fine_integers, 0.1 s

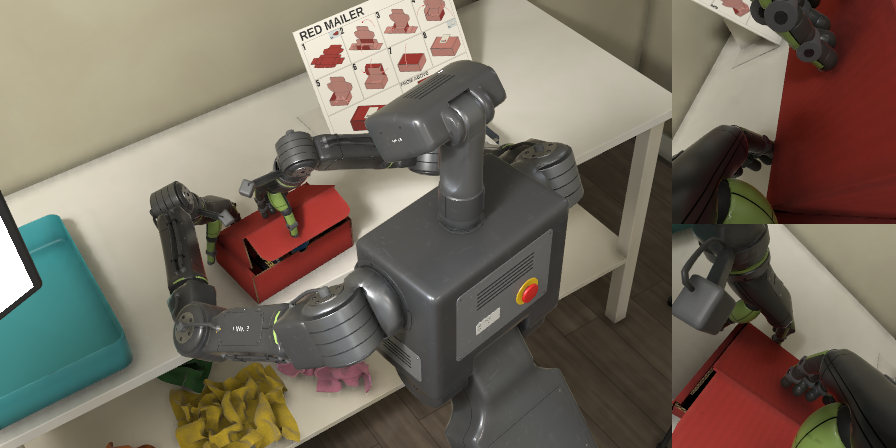R 474 36 157, -13 1 -99, 99 -4 -14, 77, tips 15 2 125, 21 93 126, 4 93 125, -13 95 121, -27 93 108. L 600 100 60, 0 0 -100, -44 90 0, 96, tips 15 9 124, 21 -103 125, 4 -104 125, -13 -104 122, -27 -99 105. Base. Camera -654 700 1391, 59 -41 -69, -64 -76 -9
47391,3553,15702,-21956,-21029,1424,7675,1498,151,12494,2110,9330,12551,387,9322,12456,-1252,9457,12135,-2687,9329,10765,59967,10040,5992,-7051,30612,-47,9600,1507,924,12390,2108,-10340,12502,382,-10359,12532,-1271,-10354,12152,-2747,-9915,10500,0,0,0

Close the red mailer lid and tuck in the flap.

47433,3652,15077,-22363,-21425,578,4369,1598,2651,12394,2110,7930,12551,387,8522,12456,-1252,9057,12135,-2787,9229,10865,59588,10159,5958,-7048,30626,-45,9600,1507,940,12427,2133,-10321,12511,378,-10341,12533,-1267,-10346,12149,-2764,-10187,10373,-2,-2,-3
